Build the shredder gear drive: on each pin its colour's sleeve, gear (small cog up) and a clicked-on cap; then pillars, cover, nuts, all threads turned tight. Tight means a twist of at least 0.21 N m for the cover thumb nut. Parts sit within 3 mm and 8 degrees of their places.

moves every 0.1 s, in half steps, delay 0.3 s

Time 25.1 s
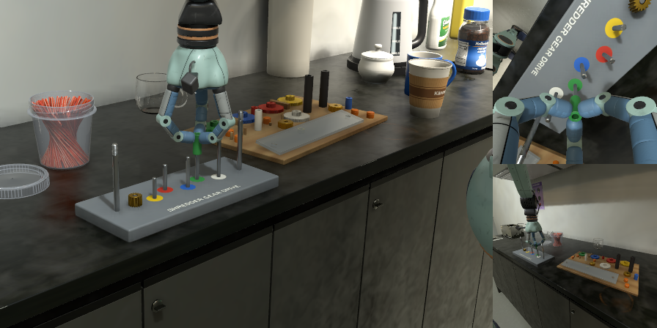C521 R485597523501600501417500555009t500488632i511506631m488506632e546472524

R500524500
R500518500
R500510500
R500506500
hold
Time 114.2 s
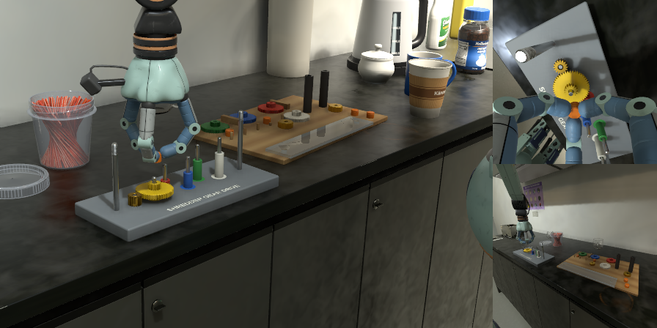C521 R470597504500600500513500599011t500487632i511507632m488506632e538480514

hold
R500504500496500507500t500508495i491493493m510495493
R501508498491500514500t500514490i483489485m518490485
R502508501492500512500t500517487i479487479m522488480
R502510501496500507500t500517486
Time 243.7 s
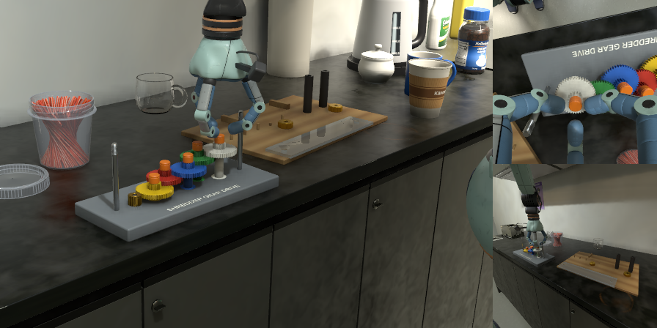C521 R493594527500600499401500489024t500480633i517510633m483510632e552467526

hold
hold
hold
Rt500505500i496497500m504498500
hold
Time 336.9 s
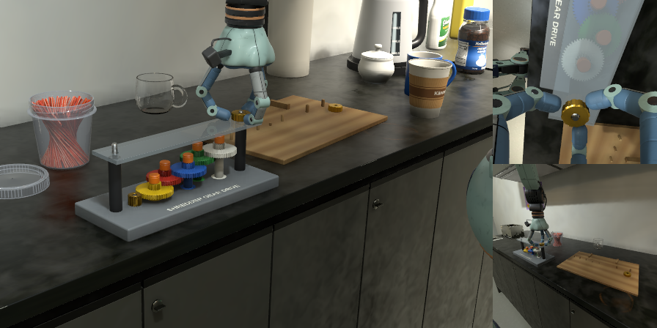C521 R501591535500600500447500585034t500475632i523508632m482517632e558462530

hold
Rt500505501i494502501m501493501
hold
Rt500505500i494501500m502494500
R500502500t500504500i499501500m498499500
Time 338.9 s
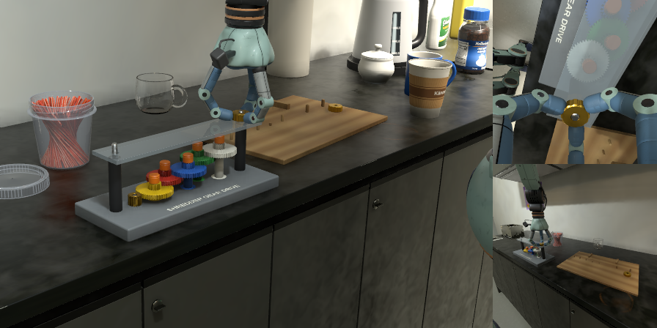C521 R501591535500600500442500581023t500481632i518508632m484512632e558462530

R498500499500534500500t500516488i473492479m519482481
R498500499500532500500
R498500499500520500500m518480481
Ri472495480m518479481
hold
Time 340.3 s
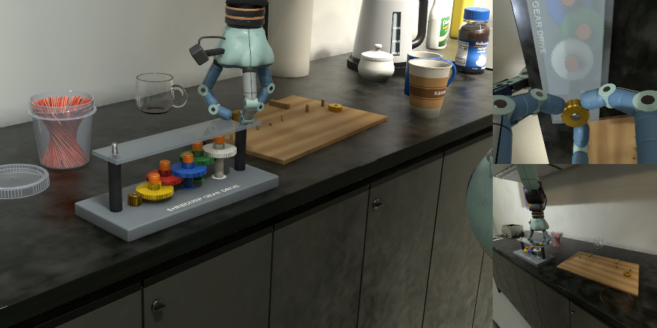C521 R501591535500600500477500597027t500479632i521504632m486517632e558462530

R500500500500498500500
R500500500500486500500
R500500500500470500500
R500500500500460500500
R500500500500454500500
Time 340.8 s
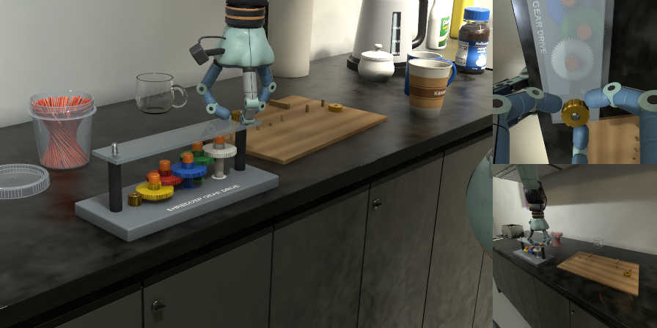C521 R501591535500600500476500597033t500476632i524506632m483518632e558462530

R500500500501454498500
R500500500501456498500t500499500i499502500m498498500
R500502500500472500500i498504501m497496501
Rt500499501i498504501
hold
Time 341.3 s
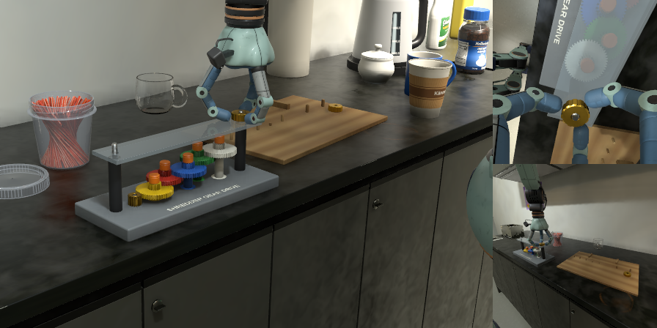C521 R501591535500600500440500580034t500476632i524506632m483518632e558462530

Ri500503501m498498501
Rt500505500i495500500m502495500
hold
Ri495499500m504497500
Rt500501500i500501500m499500500
Rt500505497i491495495m509495495
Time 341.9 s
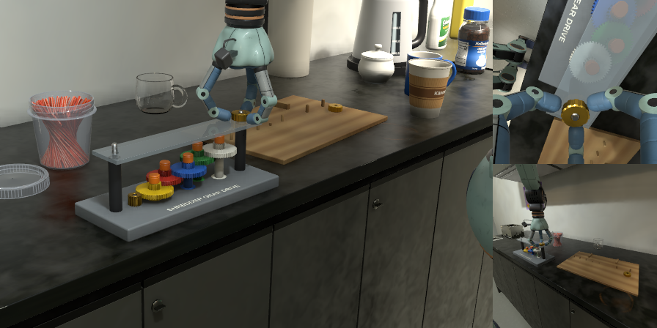C521 R501591535500600500434500575032t500476632i521511632m480513632e558462530

Rt500512492i482490487m518490487
R500500500t500517488i476487480m524487480
Rt500516489m523487481
hold
Ri477487481
R500500500500502500500
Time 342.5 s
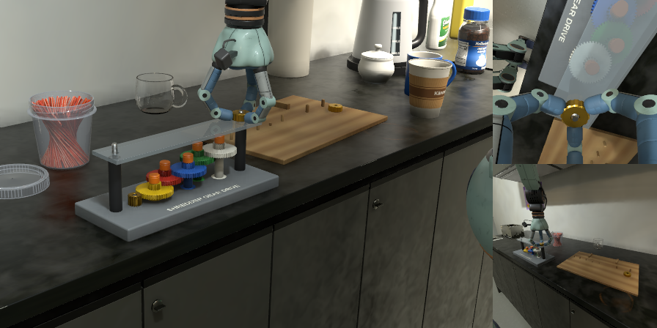C521 R501591535500600500434500575024t500481631i518510632m482510632e558462530

R500500500500514500500
R500500500500526500500
R501498498500530500500
R499498497500532500500
R499500497500534500500i475490481m520485482
R499500497500536500500
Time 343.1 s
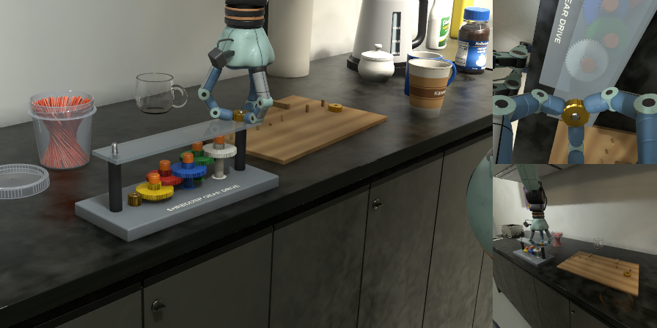C521 R501591535500600500444501583024t500481632i519508632m484511631e558462530

R498500499500534500500i473492480m519482481
R498500499500532500500
R498500499500522500500i472495480m517480481
hold
Ri472497480m517478481
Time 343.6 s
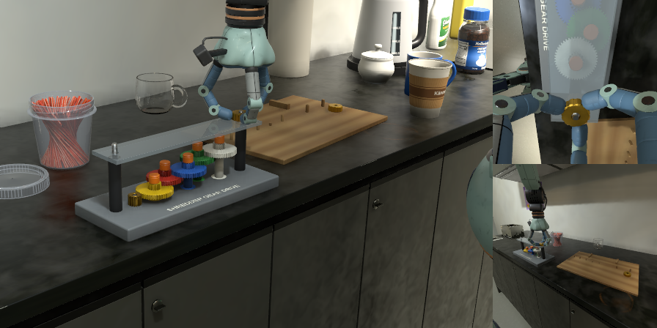C521 R501591535500600500471500596025t500480632i521505632m486515632e558462530

hold
Rt500512492i477495485m516483485
Rt500504497i492499496m505493496
Rt500499500i501500500m499500500
Rt500497500i503502500m497502500
Rt500496500i504503500m496502500
Ri503502500
hold
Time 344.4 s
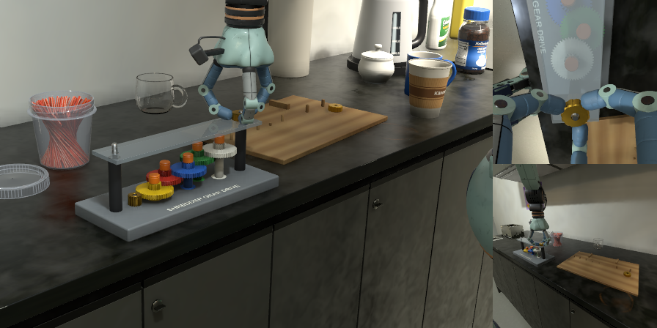C521 R501591535500600500477500597026t500480632i520504632m485515632e558462530

hold
R500500500500498500500
R500500500500484500500
R500500500500470500500
R500500500500460500500
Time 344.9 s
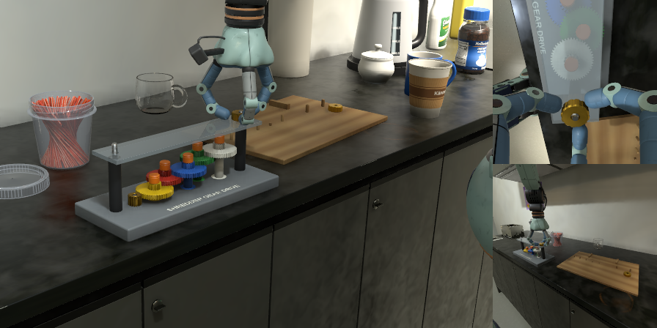C521 R501591535500600500478500597033t500476632i524506632m482517632e558462530

R500500500500454500500
R500500500500454500500i500501500m500499500
R500500500500458500500i499503501m498498501
R500500500500472500500i498504501m498497501
Rt500499501i498504501
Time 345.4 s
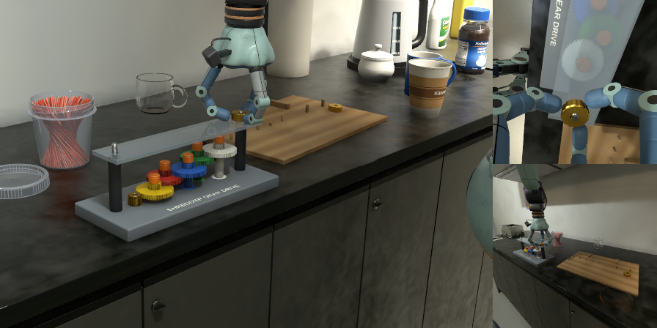C521 R501591535500600499447500585034t500476632i524506632m482517632e558462530

Ri499503500m498498500
Rm498498500
Rt500505500i495499500m503495500
Rm503497500
Rt500505500m504497500
Rt500499500i499500500m501500500
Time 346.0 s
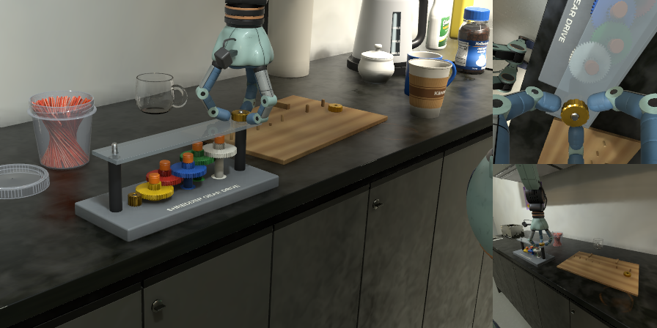C521 R501591535500600499434501575034t500475633i522511633m479513632e558462530

Rt500505496i490495494m510495494
Rt500512491i482490486m518490486
Rt500517488i477486479m524487480
Ri478487481m523487481
hold
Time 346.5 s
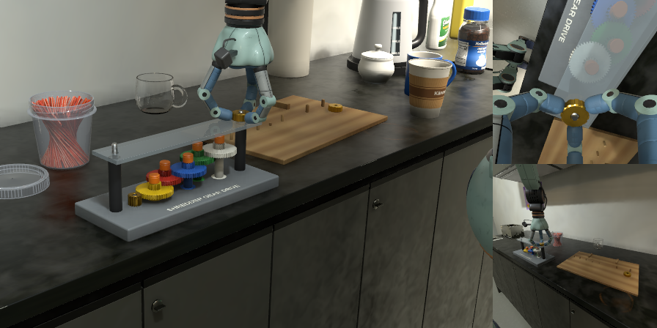C521 R501591535500600499434501575025t500480632i517510632m482510632e558462530

hold
R500500500502502501500t500516490
R500500500502514501500
R500500500500526500500
R501500498500530500500
R501500498500532500500
R499500497500534500500i475490481m520485482
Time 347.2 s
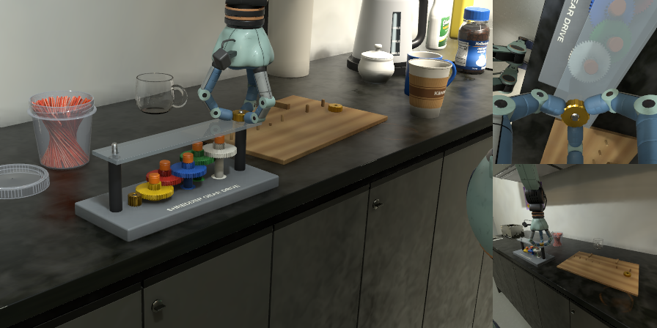C521 R501591535500600500437500578024t500480631i518509632m483511632e558462530

R499500497500534500500
R499500497500534500500t500516489m518482481
R499500497500532500500
R499500497500520500500i473492480
R498500499500510500500
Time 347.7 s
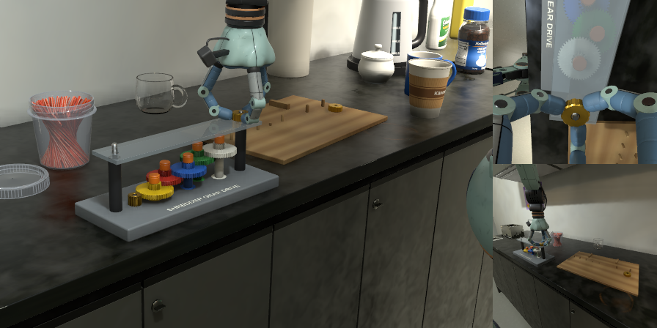C521 R501591535500600500463500593024t500480632i520507632m485513632e558462530

hold
Ri474492480m518481481
R501500498500504500500
R501500498500514500500
R501500498500526500500i474493480
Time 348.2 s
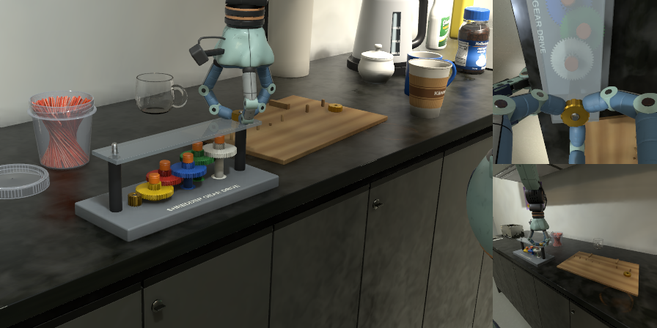C521 R501591535500600500477500597024t500480632i519507632m484512632e558462530

R501500498500532500500
R501500498500534500500i473494480m517479481
R501500498500534500500
R500500500500532500500
R500500500500522500500i472495480m516478481
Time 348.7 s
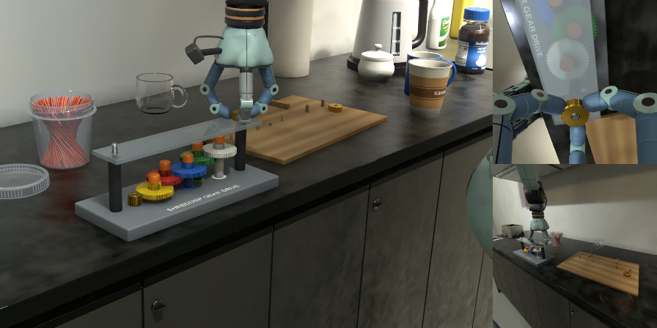C521 R501591535500600500492500600024t500480632i519507632m485513632e558462530

hold
Ri471497480m515476480
hold
Rt500513492i476496484m515481484
Rt500504497i492499496m505494496
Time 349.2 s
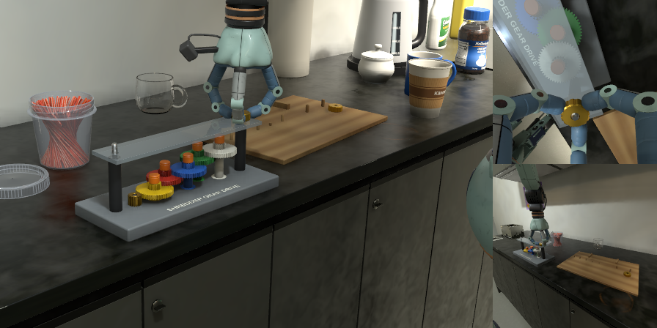C521 R501591535500600500511500599025t500480632i520505632m486514632e558462530

Rt500499500i501500500m499500500
Rt500497500i503502500m497502500
Rt500495500i504503500m495503500
Rt500494500i504506500m493501500
Ri502506501m494499501
Rt500498501i500505501m496498501
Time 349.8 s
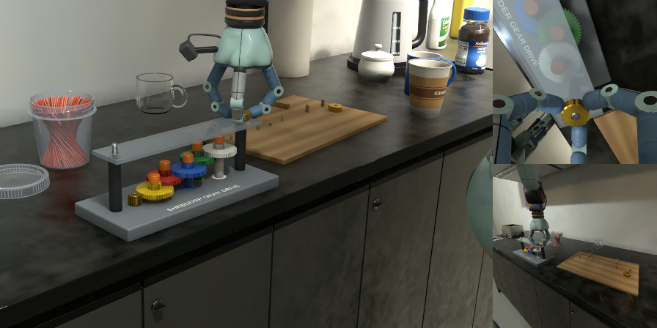C521 R501591535500600500512500599029t500478632i522506632m484515632e558462530

Rm498498501
Ri500503500
R500498500i500502500m499499500
R500488500
R501476503
R508470515500496500500i500499500
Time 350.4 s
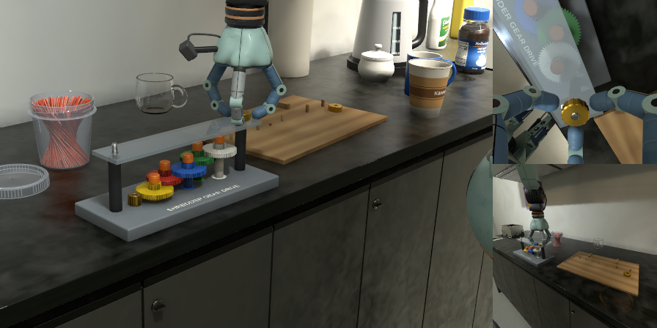C521 R501591535500600500513500599038t500473632i523513632m477514633e558462530

R516470530500490500500
R524482550500480500500
R531494562500470500500
R532502563500466500500
R530504558501464498500
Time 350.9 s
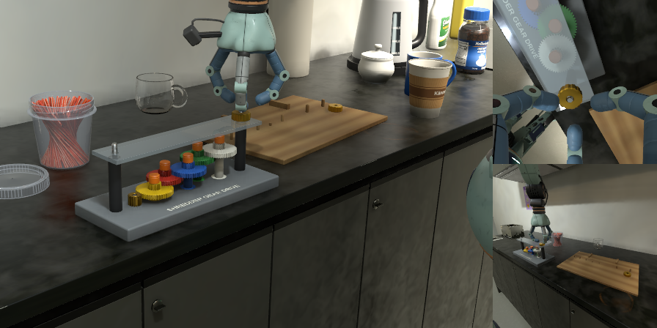C521 R502585538500600500509500600038t500473633i524514632m477513633e563459530

R525504552501462498500
R524506550500462500500
R525506548502464501500
R523506545502464501500
R522506543501462498500
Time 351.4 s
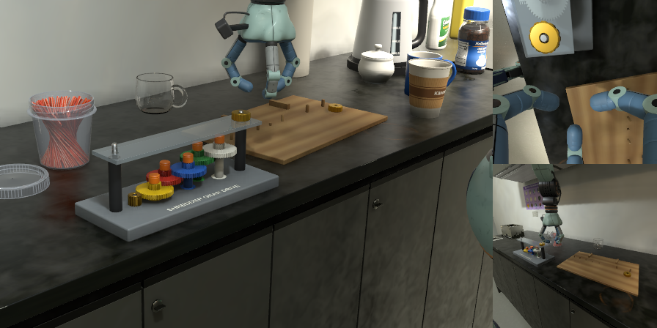C521 R510584554500600499477501597038t500473633i523513632m477513633e567458536

R520506542501464498500
R520506542502464501500
R521506540502464501500
R521506538500462500500
R519506540500462500500
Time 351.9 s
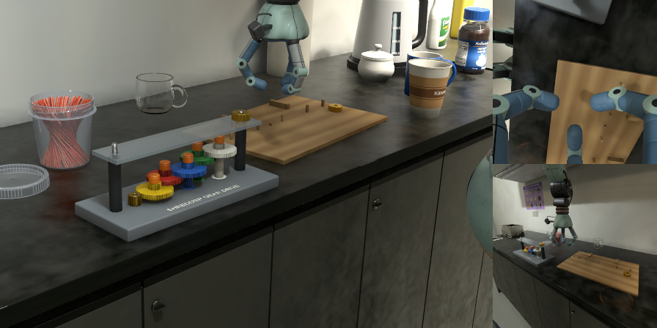C521 R517586567500600499445501583038t500473633i523513632m477513633e569458542

R517506539503464499500
R519506540503464499500
R519506538500464500500
R519506538500462500500
R519506538500462500500
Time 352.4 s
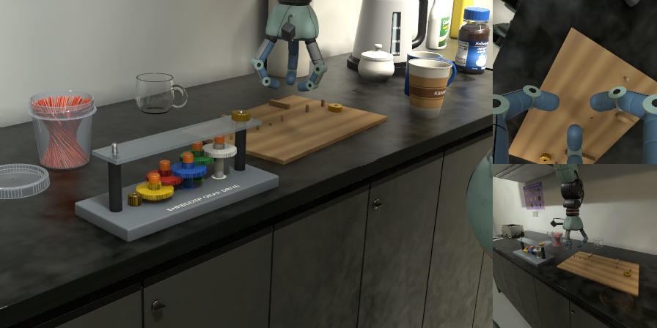C521 R522588578500600500419500559038t500473633i523513632m477513633e571459546

R519506538500464500500
R519508538503464499500
R519508538503462499500
R519508540500462500500
R519506540500464500500
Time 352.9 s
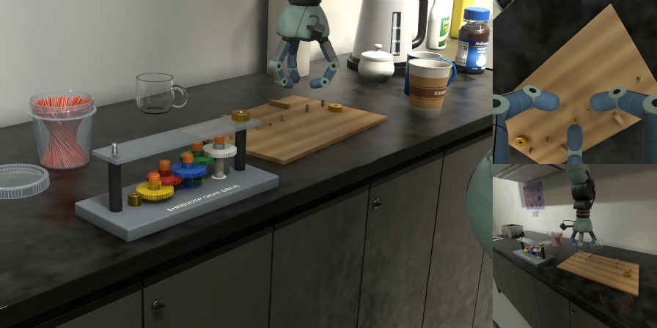C521 R527590588500600499404500528038t500473633i523513632m477513633e572461551

R519506540502464501500
R521508540502462501500
R521510540501464498500
R520510542501464498500
R520510542500462500500
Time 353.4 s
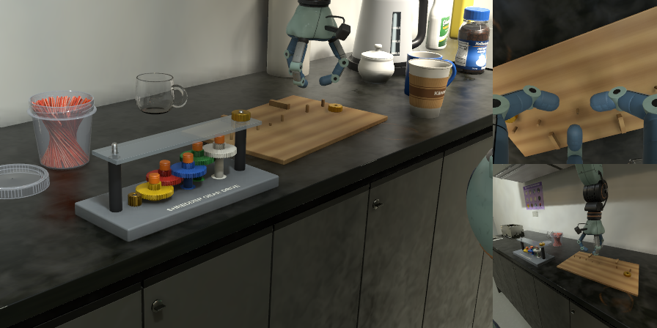C521 R533592599500600500400500492038t500473633i523513632m477513633e573464557

R522510543502464501500
R525510548502464501500
R524512550500462500500
R526516550501462498500
R529518555503464499500
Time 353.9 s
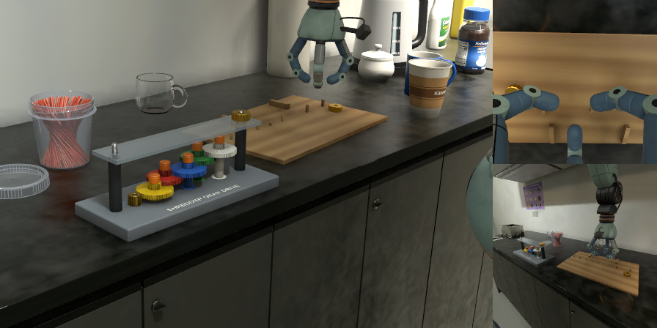C521 R538594611500600500409500458038t500473633i523513632m477513633e574467563

R529520555502468501500
R527524553500470500500
R523528547500478500500
R519528540502488501500
R513526525
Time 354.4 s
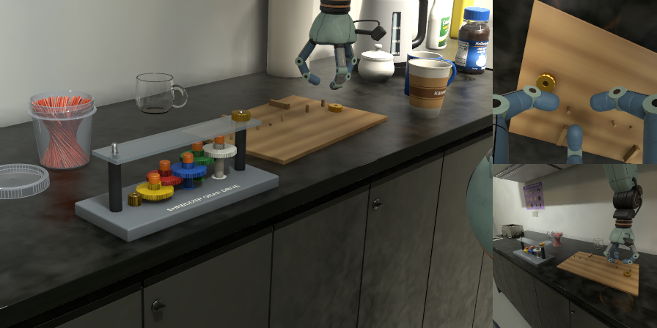C521 R546599625500600500428500430038t500473633i523513632m477513633e576473572

R506520513
hold
R500504500
hold
hold
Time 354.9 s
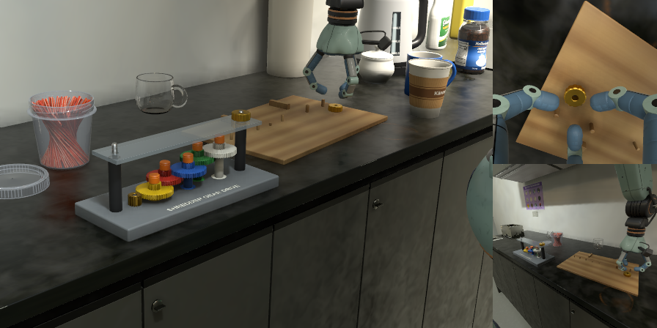C521 R550606634500600500437500423038t500473633i523513632m477513633e577480579

R501506498
R501516498
R499524497
R498526499
R500522500
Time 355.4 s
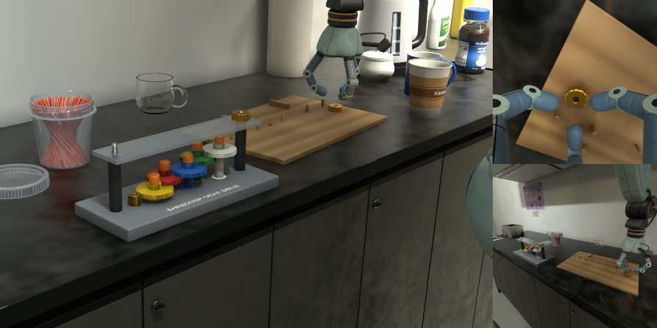C521 R550607634500600500437500423038t500473633i523513632m477513633e577481579

R500516500
R500510500
R500506500
R500504500
R500502500
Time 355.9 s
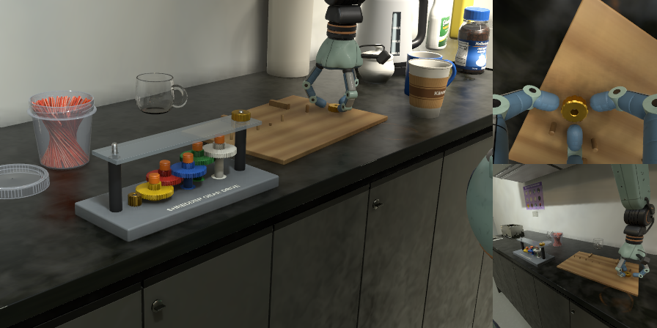C521 R550613634500600500437500423038t500473633i523513632m477513633e576484581

hold
hold
Rt500505500i496498500m504498500
hold
Rt500505500i496498500m504498500
Rt500503500i496498500m504497500
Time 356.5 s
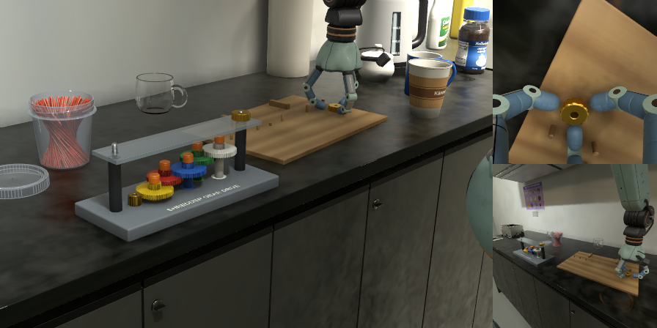C521 R550614634500600500437500423038t500473633i523513632m477513633e576485582

Rt500503500i496498500m504497500
Rt500498500i496498500m502499500
Rt500500499i498499499m502499499
Rt500503497i495497496m506497496
Rt500505497i495497496m507497495
Rm506497496
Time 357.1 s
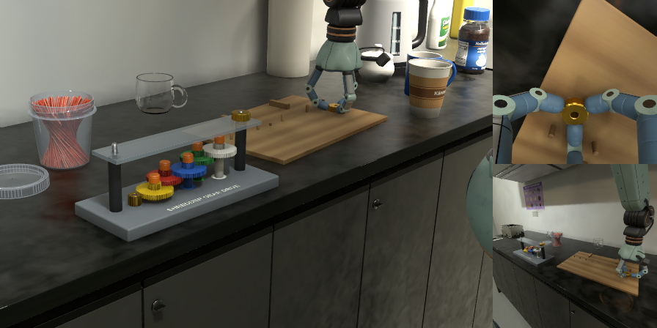C521 R550614634500600500437500423027t500478633i518510633m482510633e576485582

hold
hold
R500496500
R500488500
R495476494
R491466482500498500500
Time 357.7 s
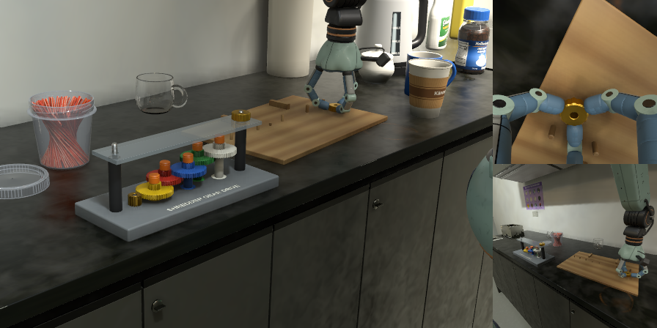C521 R550614634500600500437500423025t500479632i517509632m483510632e576485582

R480460464499492497500
R466462447499484497500i494497497m506496497
R455464431500476500500t500505498i493497496m507496496
R448468420499470502500i492496495m508495495
R446472418498468499500
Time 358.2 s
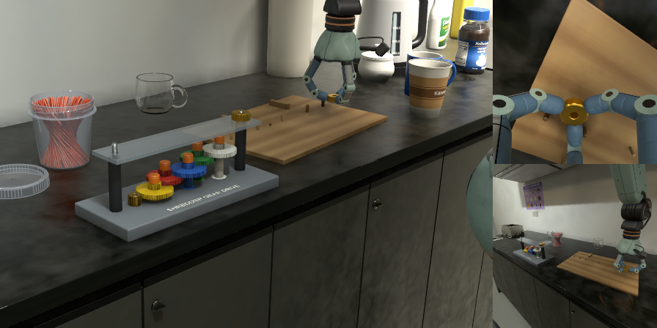C521 R548607630500600500438500421025t500479632i517509632m483510632e576480577

R448478418498466499500
R450480421500464500500
R451480424500464500500
R452482426498464499500
R455486431497464501500
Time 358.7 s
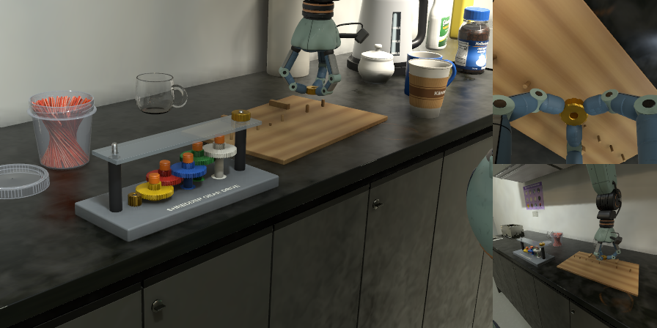C521 R534599609500600500463500407024t500479632i517509631m483509632e571470564

R454486433499464502500
R458486434500464500500
R458486434498462499500
R459488437498464499500
R459488437499464502500
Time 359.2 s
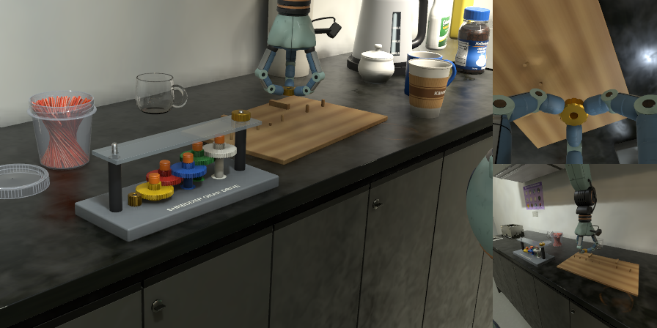C521 R521594589500600500496500400024t500479632i517509631m483509632e567465553

R461488439499464502500
R461488439498464499500
R461488439498464499500
R461488439500464500500
R461488439500464500500
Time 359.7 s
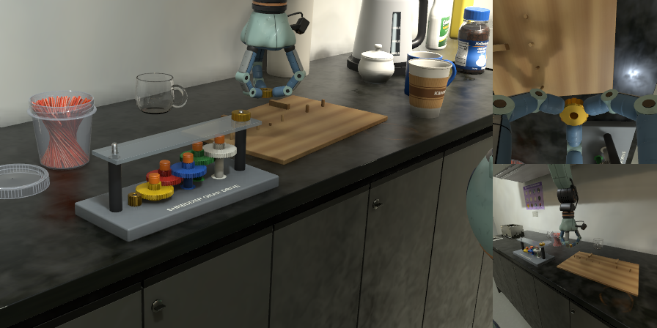C521 R510590571500600500532500405024t500479632i517509631m483509632e563463545

R459488437499464502500
R457486436499464502500
R459486437498464499500
R457486436498464499500
R458488434500464500500
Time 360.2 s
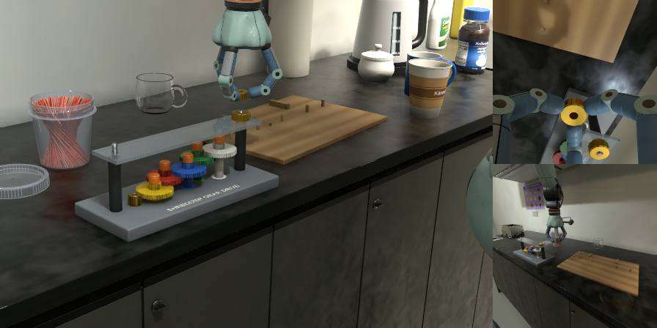C521 R499587554500600500562500422024t500479632i517509631m483509632e559463537

R457486432499464502500t500505497i493495496
R453486429499464502500
R452486426500464500500
R450486421498464499500
R448486420498464499500
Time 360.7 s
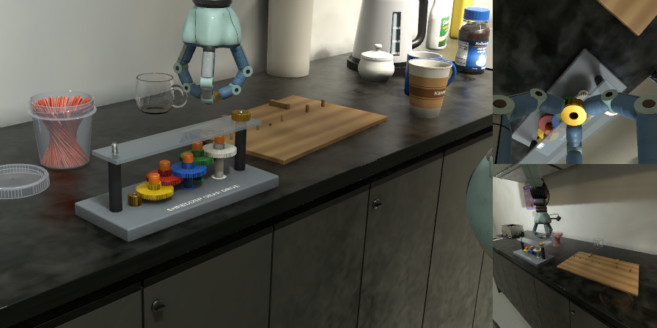C521 R487583536500600500585500448024t500479632i517509631m483509632e555465529

R446486418499466502500
R444486413499468502500
R446490418500474500500
R451494424500478500500
R458496434497486501500
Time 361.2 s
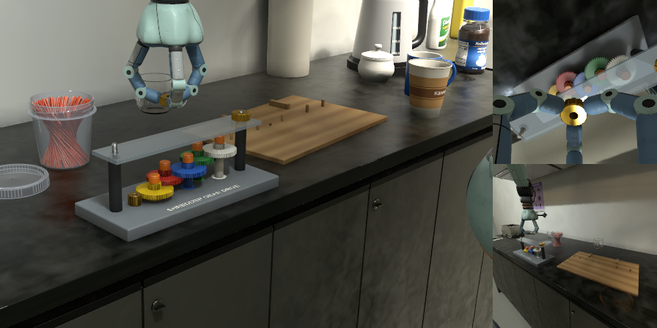C521 R473580514500600500598500480024t500479632i517509631m483509632e547470519

R466500447497494501500
R476506463
R484510476
R491508489
hold
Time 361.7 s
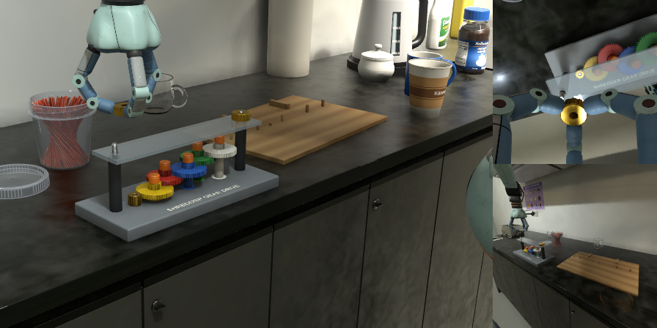C521 R461578494501600500600499497024t500479632i517509631m483509632e539479509

hold
R500498500i493496496m507495496
hold
R500502500t500510494i487493491m513492491
R500508500t500516490i480489484m520488484
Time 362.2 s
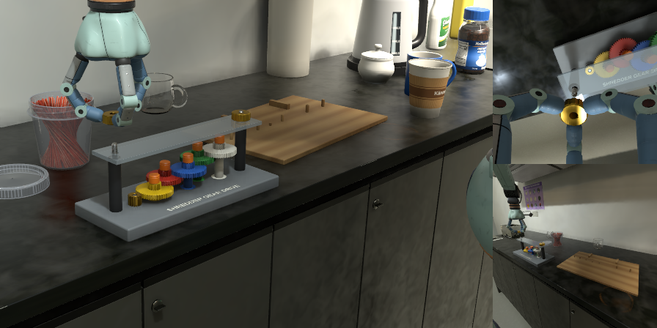C521 R459580491500600500600500497024t500479632i517509631m483509632e537482507

R500514500t500517489i478488482m522487482
R499518502
R499520502
R502520501
R502516501t500516490i480488484m520488484
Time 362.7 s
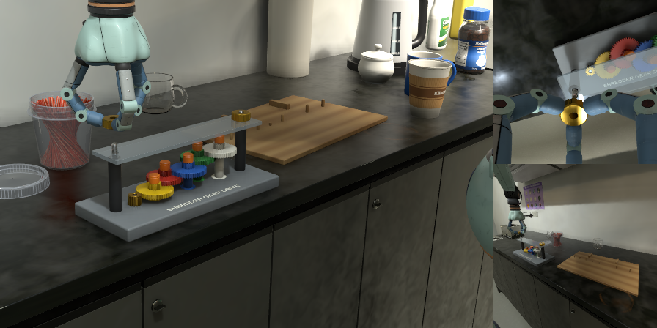C521 R458582491500600499600500497023t500479632i517509631m483509631e537483507

R500512500t500512493i484491489m516490489
R498510499i485491489
R500510500
R500510500
R500512500
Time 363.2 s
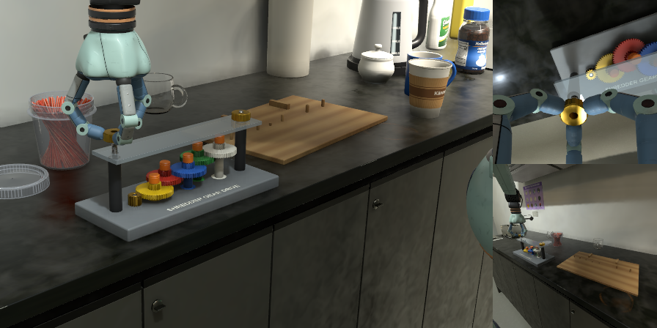C521 R459586491500600499600500497023t500479632i517509631m483509632e535485507

R500512500
R500508500
R500504500500508500500
R500502500500522500500
R498502499500542500500
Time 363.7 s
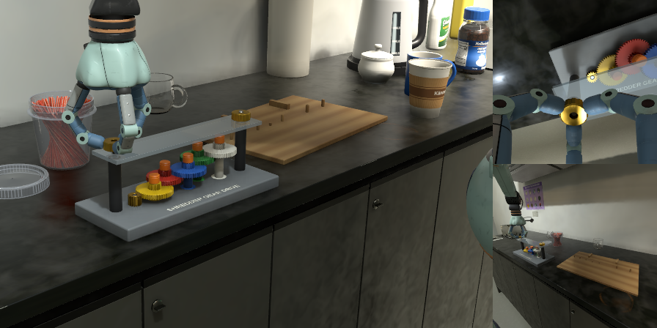C521 R459589491500600499600500497024t500479632i517509631m483509632e535486507

R498502499500562500500
R498502499500584500500t500514491i482490486m518489486
R498502499500598500500t500515490i480489484m520488484
R500502500500606500500t500517489i478487482m522487482
R500502500498610499500m522487481
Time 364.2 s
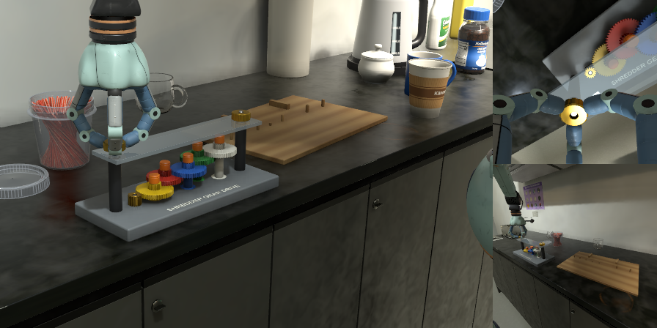C521 R459589491500600500591500459023t500479632i517509631m483509632e535486507

R500502500499608497500
R499502502499610497500
R499502502500608500500
R500502500500608500500
R500502500498608499500
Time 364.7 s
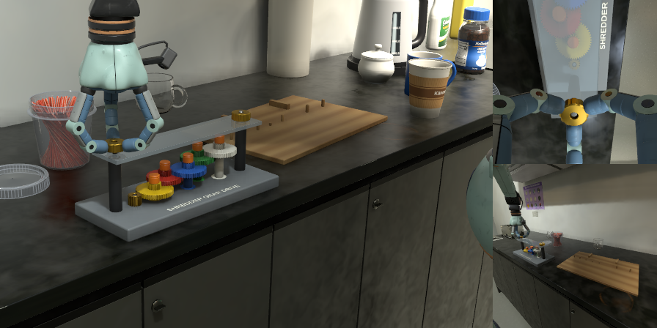C521 R458590491500600500513500401023t500479632i517509631m483509632e534486507

R502502501498608499500
R502502501498610499500
R502502501500608500500
R502502501500610500500
R502502501498608499500
